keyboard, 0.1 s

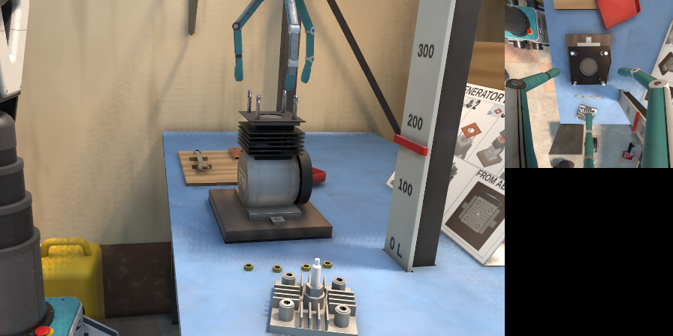R 49 80 833, 1 100 0, 95 0 -30, 129, tips 0 -71 200, 62 36 200, -61 36 200. Camera 1121, 1 29 96, 100 -5 0

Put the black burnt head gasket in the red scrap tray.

> f7
